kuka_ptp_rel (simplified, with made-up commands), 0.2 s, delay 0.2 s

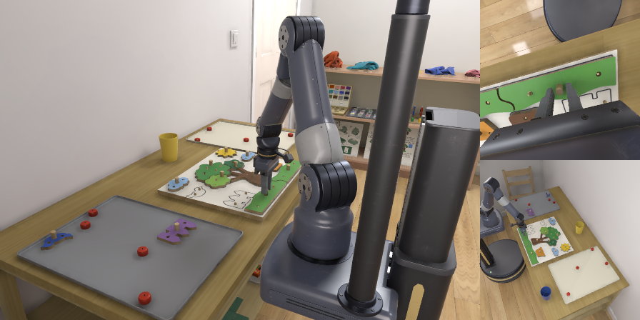R joints 47 35 108 0 37 -47, 310 -265 877, 0 0 -100, 0 100 0, 26. Torso joints 514. Base. Camera -74 774 1449, 39 -83 -39, -90 -43 1

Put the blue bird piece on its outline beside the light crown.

PTP_REL {A1 -6.99, A2 -1.11, A3 -0.37, A4 0.65, A5 0.82, A6 5.69}
GRIP(30.2)
